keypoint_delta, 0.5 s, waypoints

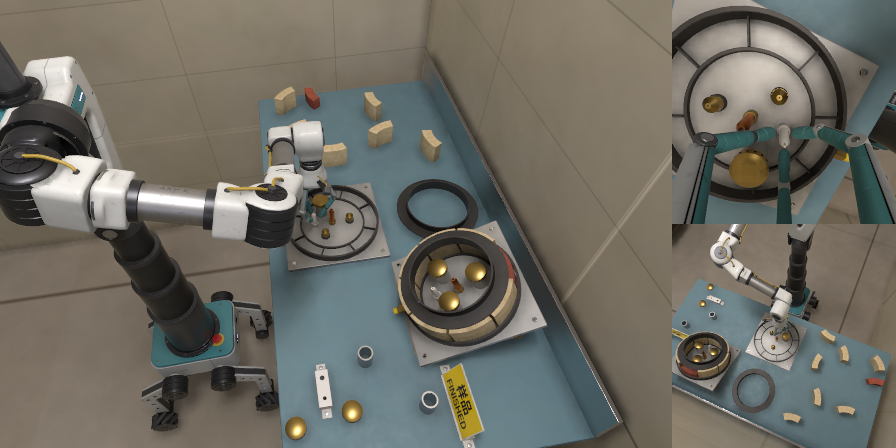R -104 1020 852, -3 100 -3, -100 -3 -4, 24, tips 0 -19 200, 16 9 200, -16 10 199. Base. Camera 1086, -3 78 62, 100 4 0

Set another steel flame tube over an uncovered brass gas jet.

R496458498502500505511502505t500500500i500501500m500500500
